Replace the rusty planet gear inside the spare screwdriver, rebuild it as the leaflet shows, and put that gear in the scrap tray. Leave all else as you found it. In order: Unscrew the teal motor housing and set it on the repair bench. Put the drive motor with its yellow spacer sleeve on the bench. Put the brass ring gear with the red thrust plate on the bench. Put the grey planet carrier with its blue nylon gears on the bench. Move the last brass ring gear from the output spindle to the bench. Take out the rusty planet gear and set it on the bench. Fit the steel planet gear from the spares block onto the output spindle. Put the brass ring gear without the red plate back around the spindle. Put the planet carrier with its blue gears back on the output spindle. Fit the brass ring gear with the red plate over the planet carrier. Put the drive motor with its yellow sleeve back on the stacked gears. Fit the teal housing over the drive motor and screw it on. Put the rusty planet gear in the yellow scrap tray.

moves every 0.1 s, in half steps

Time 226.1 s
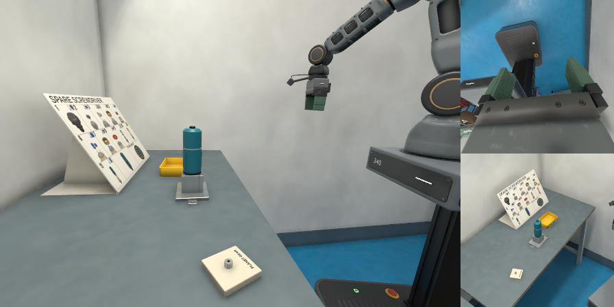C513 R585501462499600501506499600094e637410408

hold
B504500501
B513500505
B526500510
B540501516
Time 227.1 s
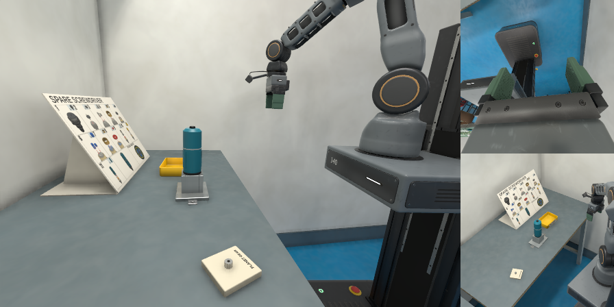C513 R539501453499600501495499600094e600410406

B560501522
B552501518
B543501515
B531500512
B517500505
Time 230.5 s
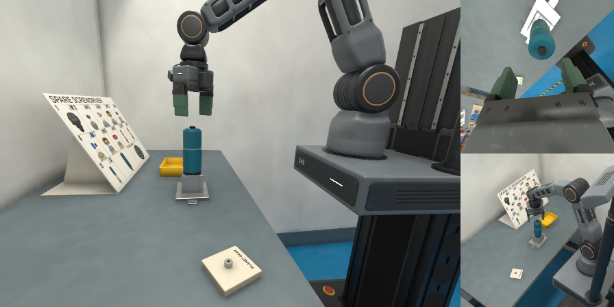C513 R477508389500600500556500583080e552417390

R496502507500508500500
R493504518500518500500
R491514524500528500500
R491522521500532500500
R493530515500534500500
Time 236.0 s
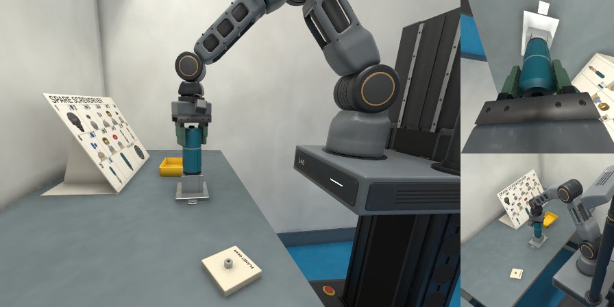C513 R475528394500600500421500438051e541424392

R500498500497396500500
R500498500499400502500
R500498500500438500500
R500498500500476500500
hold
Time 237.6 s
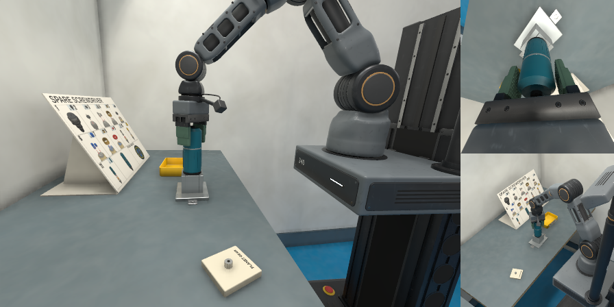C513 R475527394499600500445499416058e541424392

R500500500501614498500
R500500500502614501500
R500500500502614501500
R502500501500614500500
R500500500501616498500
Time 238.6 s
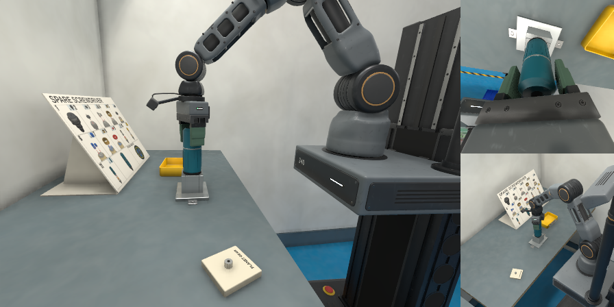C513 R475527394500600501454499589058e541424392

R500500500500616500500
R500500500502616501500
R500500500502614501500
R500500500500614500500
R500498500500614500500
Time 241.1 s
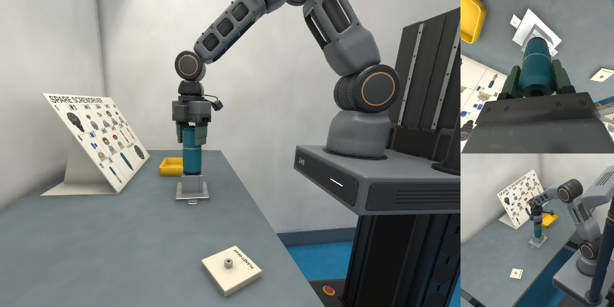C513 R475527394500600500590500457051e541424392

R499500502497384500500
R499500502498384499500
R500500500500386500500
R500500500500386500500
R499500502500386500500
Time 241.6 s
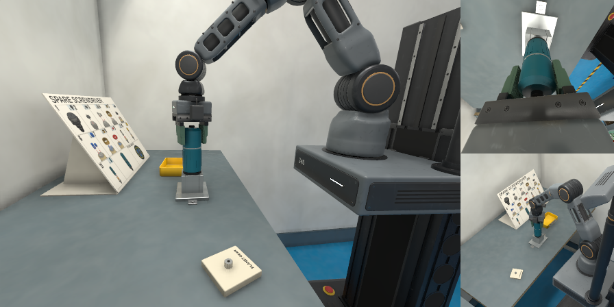C513 R475527394500600500583500556051e541424392

R499500502498384499500
R499500502498384499500
R500500500500384500500
R500500500500384500500
R500500500500384500500
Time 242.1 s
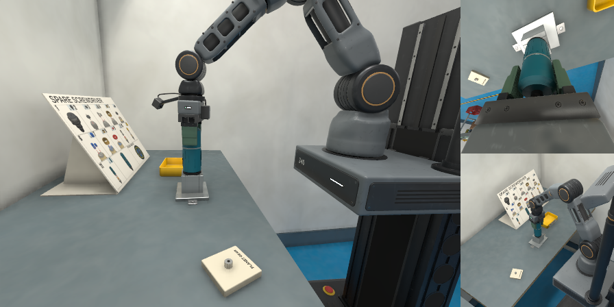C513 R475527394500600500503500600051e541424392

R499500502498384499500
R499500502500384500500
R500500500500384500500
R500500500500384500500
R500500500500386500500
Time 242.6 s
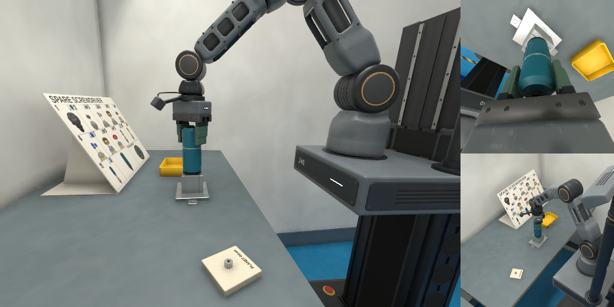C513 R475527394500600500410500544051e541424392

R500500500500384500500
R500500500500384500500
R500500500500384500500
R500500500500384500500
R500500500498384499500
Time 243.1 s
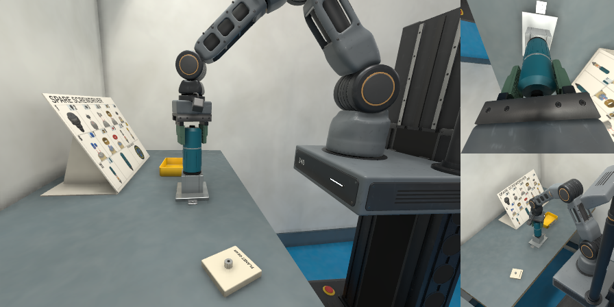C513 R475527394500600500417500444051e541424392

R500500500498386499500
R500500500500392500500
R500500500500432500500
R500500500500474500500
hold
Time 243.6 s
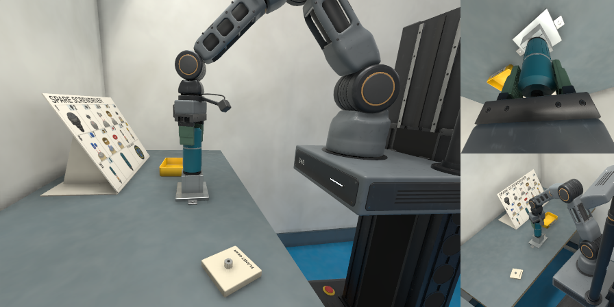C513 R475527394500600500475500403051e541424392

hold
hold
hold
hold
R500502500
hold
hold
R500502500500500500510
R500502500500500500508
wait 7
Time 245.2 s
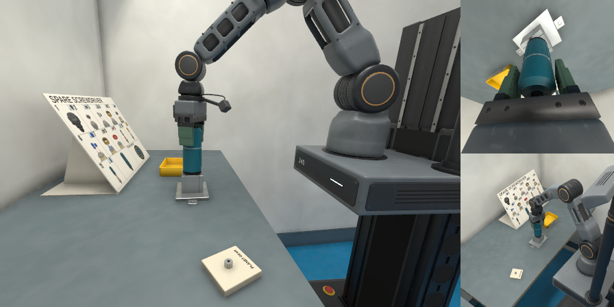C513 R475527394500600500475500403059e541424392

hold
R500500500500524500500
R500500500502570501500
R500500500502602501500
R500498500500612500500
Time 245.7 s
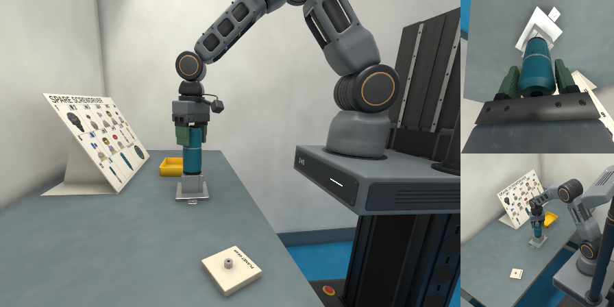C513 R475527394499600500438500422059e541424392

R500500500501616498500
R500500500501616498500
R500500500502616501500
R502500501502616501500
R502500501500616500500
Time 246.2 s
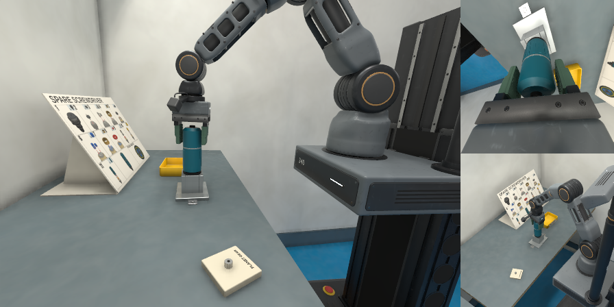C513 R475527394499600500401499515059e541424392

R500500500501616498500
R500500500501614498500
R500500500500614500500
R500500500502614501500
R500500500503614500500
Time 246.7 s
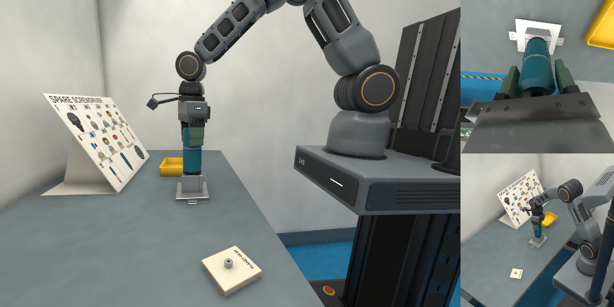C513 R475527394500600500463500593059e541424392

R498500499500614500500
R500500500500614500500
R500500500500616500500
R500500500503614500500
R500500500503616500500
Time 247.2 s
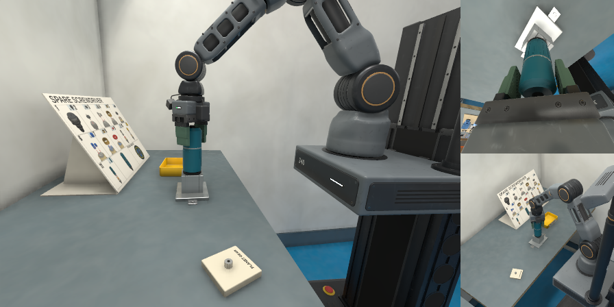C513 R475527394500600500562500579059e541424392

R500500500500614500500
R500500500500614500500
R500500500502616501500
R500500500502616501500
R500498500502616501500
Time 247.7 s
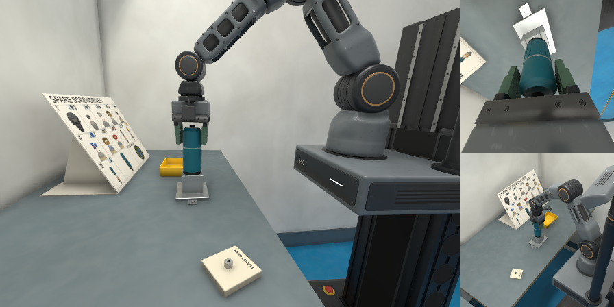C513 R475527394500600500599500486059e541424392

R500498500500616500500
R500500500500614500500
R500500500501616498460
R500500500501614498460
R500500500502590501460
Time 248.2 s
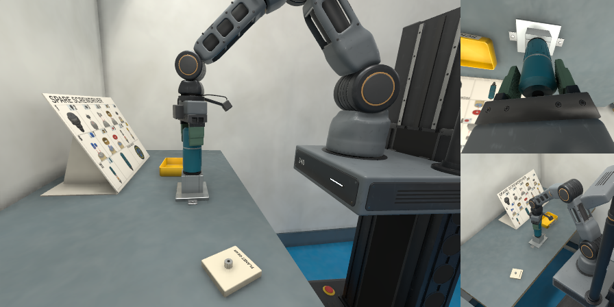C513 R475527394500600500538499407055e541424392

R500500500502546501460
R500500500500512500490
R500500500500500500490
R500500500500474500490
R500500500500430500500
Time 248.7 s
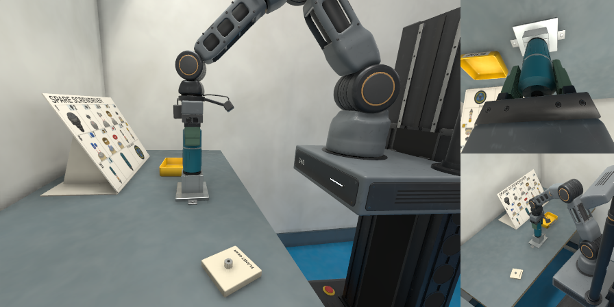C513 R475527394500600500524500403052e541424392

R499500502500398500500
R499500502497386500500
R499500502497384500500
R500500500499384502500
R500500500499384502500
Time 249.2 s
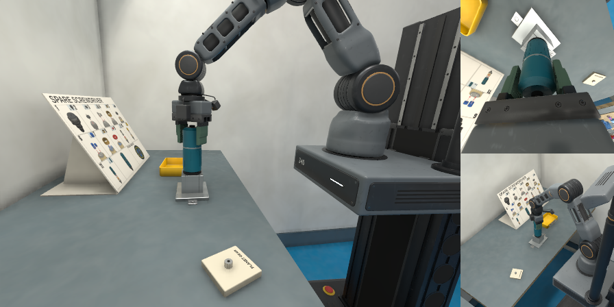C513 R475527394500600500595500468052e541424392

R500500500498386499500
R500500500498386499500
R500500500498386499500
R500500500498384499500
R500500500498386499500
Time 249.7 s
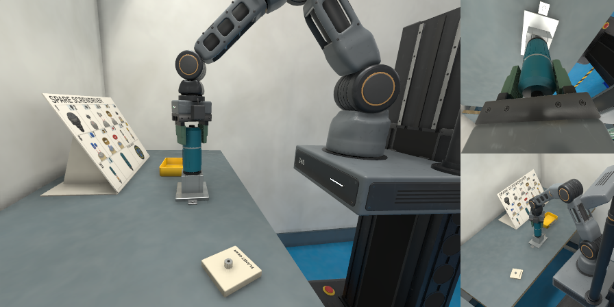C513 R475527394500600500576500564052e541424392

R500500500498384499500
R500500500498384499500
R500500500498382499500
R500500500498386499500
R500500500498386499500
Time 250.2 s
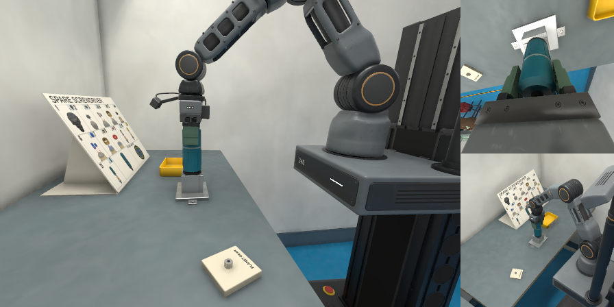C513 R475527394500600500482500598052e541424392

R500500500500386500500
R500500500500384500500
R500500500500386500500
R500500500501384498500
R500500500500384500500
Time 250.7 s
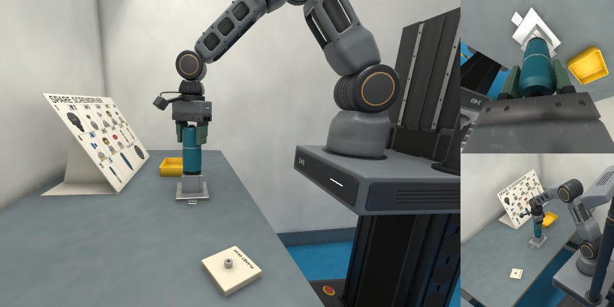C513 R475527394499600500406499534052e541424392

R500500500500386500500
R500500500500384500500
R500500500500384500500
R500500500500384500500
R499500502500384500500
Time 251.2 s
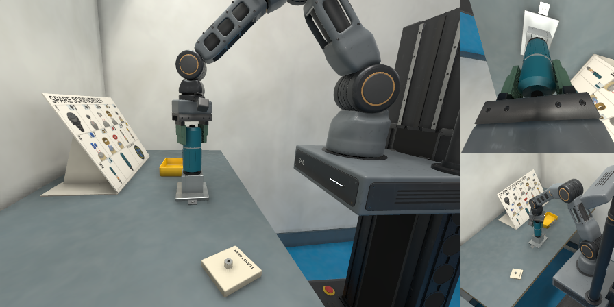C513 R475527394500600500424499435052e541423392

R499500502500386500500
R500500500500410500500
R500500500500454500500
hold
hold
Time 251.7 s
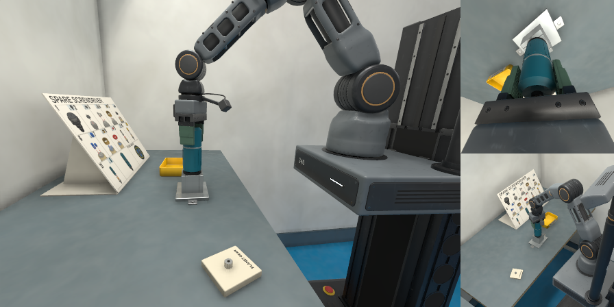C513 R475527394500600499475499403052e541424392

R500500500502500501510
R500500500502500501507
hold
R499500502500500500500
hold
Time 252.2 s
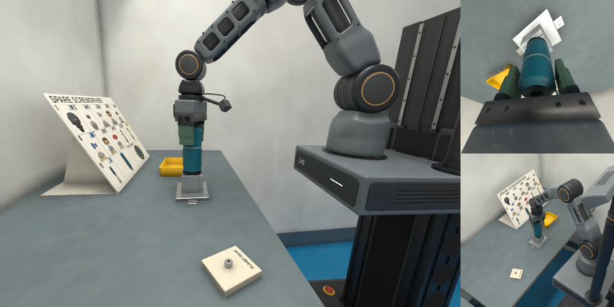C513 R475527394500600500475500403058e541424392

hold
R500500500500508500500
R500500500500546500500
R500500500501588498500
R500500500503612500500
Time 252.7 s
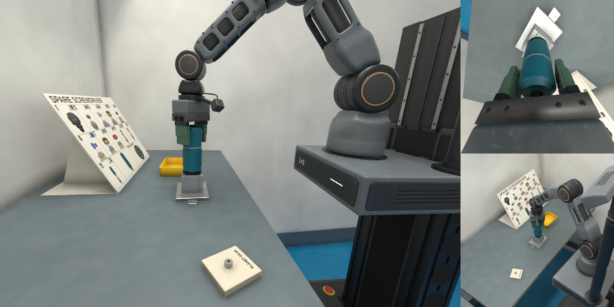C513 R475527394500600500438500422059e541424392

R500500500502616501500
R500500500502616501500
R500500500500614500500
R500500500501616498500
R500500500501614498500
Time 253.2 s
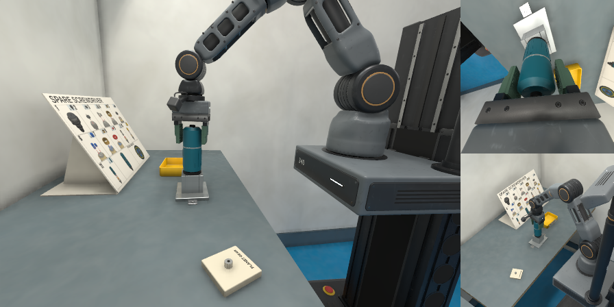C513 R475527394500600500401500515059e541424392

R500500500502616501500
R500500500502614501500
R500500500500616500500
R500500500500616500500
R500500500501616498500
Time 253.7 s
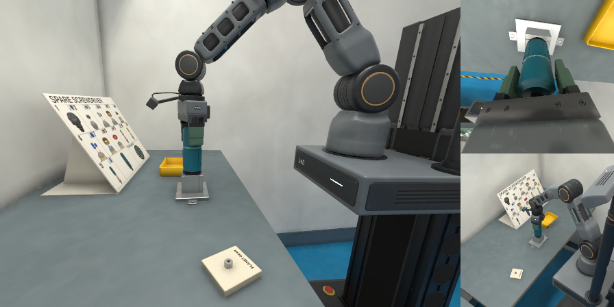C513 R475527394500600500463500593059e541424392

R500500500501614498500
R500500500502614501500
R500500500502616501500
R500498500500616500500
R500500500500616500500
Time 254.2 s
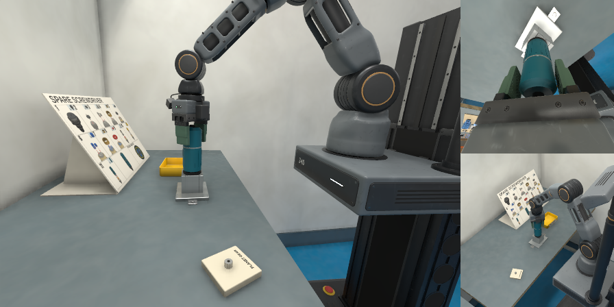C513 R475527394500600500553500585059e541424392

R500500500500614500500
R500500500503614500500
R500500500503616500500
R500500500500616500500
R500500500500614500500
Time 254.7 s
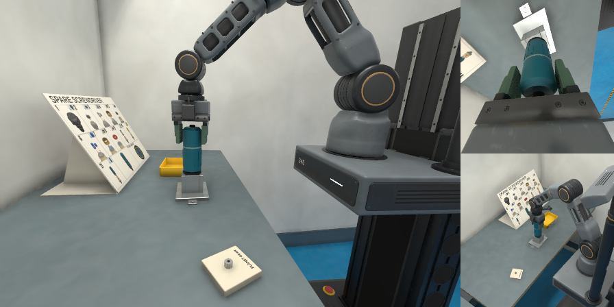C513 R475527394500600500599500486059e541424392

R500500500502616501500
R500500500502614501500
R500500500502616501460
R500500500500616500460
R500500500500606500460
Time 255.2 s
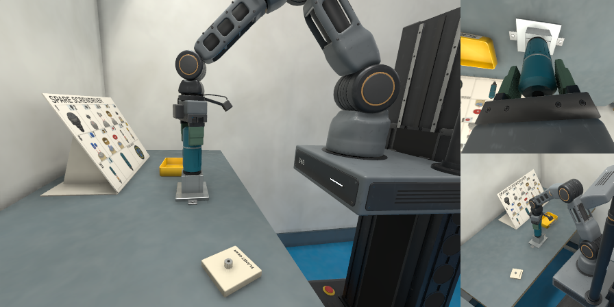C513 R475527394500600500538500408059e541424392

R500500500501568498500
hold
R500500500500504500460
R502500501500492500490
R500500500500454500490
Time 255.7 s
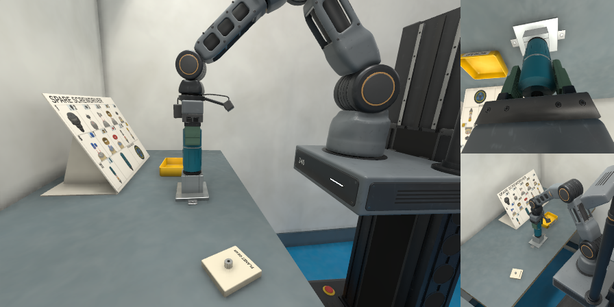C513 R475527394500600500524500403051e541424392

R500500500498412499490
R500500500498390499500
R500500500498384499500
R500500500498384499500
R500500500498384499500
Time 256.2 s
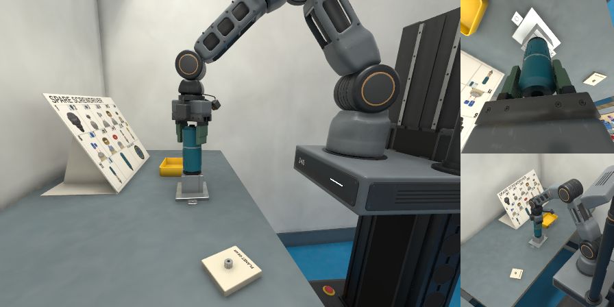C513 R475527394500600500594500467051e541424392

R500500500498384499500
R500500500498384499500
R500500500498386499500
R500500500498384499500
R502500501498384499500
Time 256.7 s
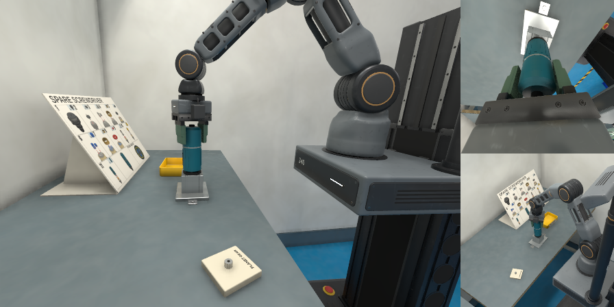C513 R475527394500600500576500565051e541424392

R500500500498386499500
R500500500498386499500
R500500500500386500500
R500500500500384500500
R499500502500384500500
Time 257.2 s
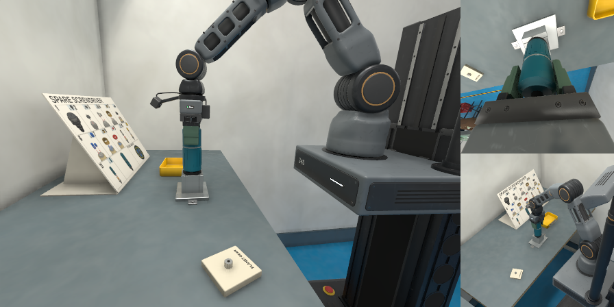C513 R475527394499600500493500600051e541423392

R499500502498384499500
R499500502500386500500
R500500500500384500500
R500500500500384500500
R500500500500384500500
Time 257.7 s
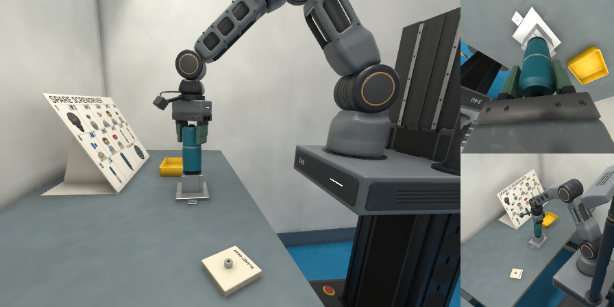C513 R475527394500600500410500543051e541423392

R500500500500384500500
R500500500500384500500
R500500500500384500500
R500500500500386500500
R500500500500386500500
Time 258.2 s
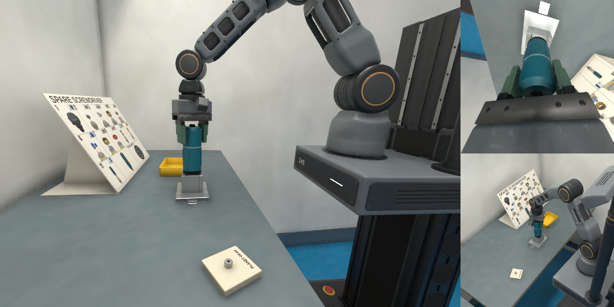C513 R475527394500600500423500436051e541423392

R500500500500384500500
R500500500500392500500
R500500500500432500500
R500500500500474500500
R500500500500496500500
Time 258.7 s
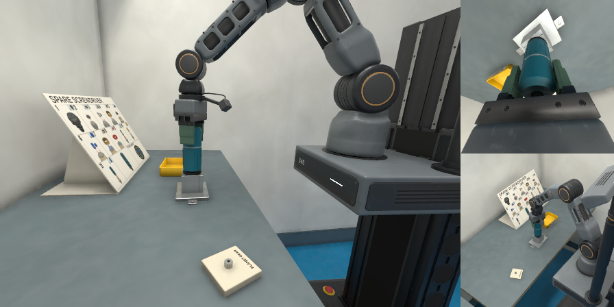C513 R475527394500600500475500403051e541423392

hold
hold
R500500500500500500510
R500500500500500500507
hold
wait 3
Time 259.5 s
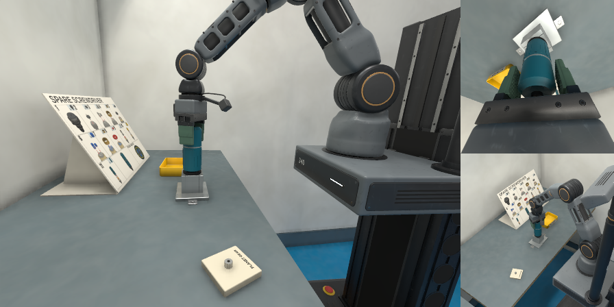C513 R475527394500600500475500403058e541423392

R500500500500508500500
R500500500500546500500
R500500500500588500500
R500500500500610500500
R500500500501616498500
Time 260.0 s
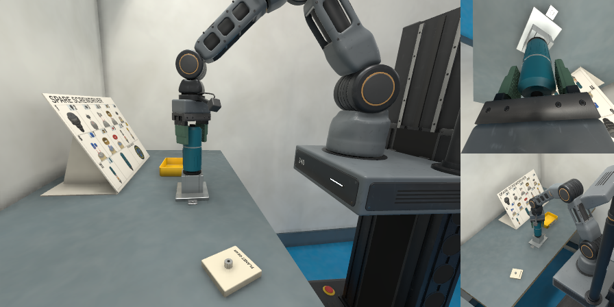C513 R475527394500600500438499422058e541423392

R500500500501616498500
R500500500503616500500
R500500500502614501500
R500500500502614501500
R499500502500616500500
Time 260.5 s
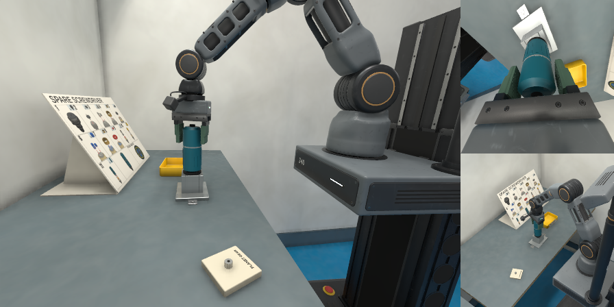C513 R475527394499600500403499525058e541423392

R500500500500616500500
R500500500501616498500
R500500500501616498500
R500500500502616501500
R500500500502616501500
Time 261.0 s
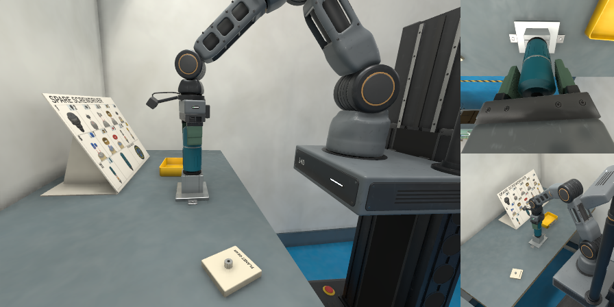C513 R475527394500600500474500596058e541424392

R500498500500614500500
R500500500500616500500
R500500500500614500500
R500500500501614498500
R500500500501616498500
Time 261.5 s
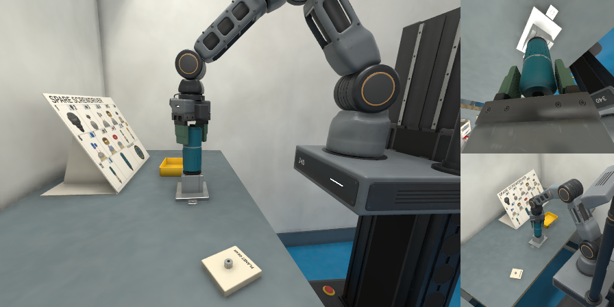C513 R475526394500600500570500572058e541424392

R500500500502614501500
R500500500502614501500
R500500500500616500500
R500500500500616500500
R500500500503614500500
